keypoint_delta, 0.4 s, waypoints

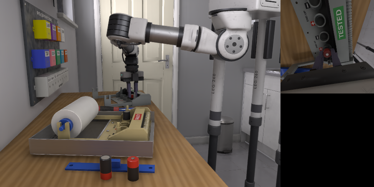R -42 228 1171, 1 100 0, 90 -1 43, 24. Base. Camera 278, 0 19 98, 100 1 0

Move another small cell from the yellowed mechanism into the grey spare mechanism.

R500500500486500493514500506
